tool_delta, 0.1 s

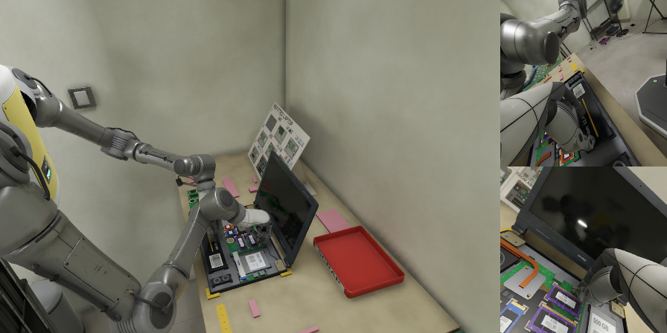R -5 724 738, 9 100 3, 95 -10 29, 0, tips 18 45 134, 18 56 136, 7 47 71, -11 45 62. L -177 724 776, 1 100 0, -29 0 96, 29, tips 14 -20 134, 16 -82 135, 7 -47 80, -11 -44 71. Base. Camera 1602, -3 52 86, 100 6 0

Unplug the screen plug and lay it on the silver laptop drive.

R500501494500500500500t504530484i507467482m500501497r500501498 L502501507499500500499t500499500i500501500m501500500r500500500 B500500500
